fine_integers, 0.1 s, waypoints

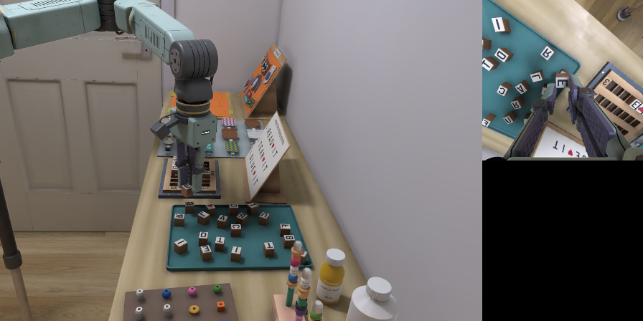R 653 128 77, 1 0 -100, -84 55 -1, 18. Base. Camera 942 -554 493, -24 86 -44, 95 30 6
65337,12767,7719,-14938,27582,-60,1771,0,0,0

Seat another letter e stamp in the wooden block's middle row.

63347,17245,7729,-20107,24146,5,1000,-35,-15,-1
